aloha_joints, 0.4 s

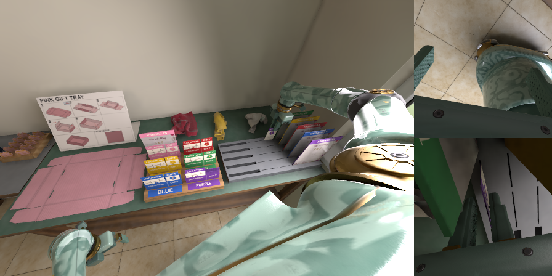R joints 59 77 -76 62 116 -81 -62, 382 -641 916, 0 0 -100, -93 37 0, 16. L joints 1 5 -1 95 41 -111 38, 346 264 736, 0 0 -100, 0 -100 0, 110. Torso joints 399. Base. Head -32 48. Camera 113 -42 1435, 57 -35 -74, -53 -85 0
[0.014, 0.093, -0.023, 1.653, 0.720, -1.936, 0.659, 1.00, 1.031, 1.342, -1.324, 1.086, 2.027, -1.412, -1.075, 0.15, 0.399, 0.000, 0.000, 0.000, -0.559, 0.837]

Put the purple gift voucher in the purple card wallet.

[0.015, 0.093, -0.023, 1.653, 0.720, -1.936, 0.659, 1.00, 1.031, 1.339, -1.326, 1.090, 2.015, -1.412, -1.065, 0.00, 0.399, 0.000, 0.000, 0.000, -0.558, 0.838]
